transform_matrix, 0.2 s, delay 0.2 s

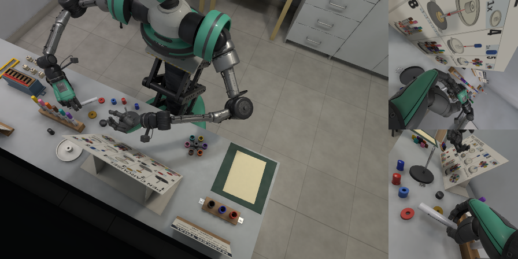R 472 -263 64, 5 9 -99, 50 86 10, 14, tips 15 33 123, 23 62 125, 6 62 125, -10 42 58, -22 41 52. L 494 -4 219, 10 -98 19, -32 15 93, 32, tips 15 -23 124, 23 -70 125, 6 -70 125, -10 -40 66, -21 -39 60. Base. Camera 773 451 1072, -42 -15 -90, -47 88 7
right matrix: -0.865 0.499 0.050 0.472 0.501 0.861 0.092 -0.263 0.003 0.105 -0.995 0.064; gripper: 0.014; thumb: 0.015 0.033 0.123; index: 0.023 0.062 0.125; middle: 0.006 0.062 0.125; ring: -0.010 0.042 0.058; little: -0.022 0.041 0.052
left matrix: 0.942 -0.322 0.098 0.494 0.154 0.154 -0.976 -0.004 0.299 0.934 0.194 0.219; gripper: 0.032; thumb: 0.015 -0.023 0.124; index: 0.023 -0.070 0.125; middle: 0.006 -0.070 0.125; ring: -0.010 -0.040 0.066; little: -0.021 -0.039 0.060
base: 0.000 0.000 0.000

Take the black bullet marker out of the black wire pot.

right matrix: -0.736 0.677 0.017 0.475 0.676 0.736 -0.021 -0.259 -0.026 -0.004 -1.000 0.147; gripper: 0.000; thumb: 0.015 0.037 0.122; index: 0.023 0.060 0.124; middle: 0.006 0.060 0.123; ring: -0.010 0.042 0.057; little: -0.021 0.040 0.053
left matrix: 0.862 -0.488 0.137 0.498 0.100 -0.101 -0.990 -0.039 0.497 0.867 -0.038 0.235; index: 0.023 -0.070 0.126; ring: -0.010 -0.041 0.066; little: -0.020 -0.039 0.060
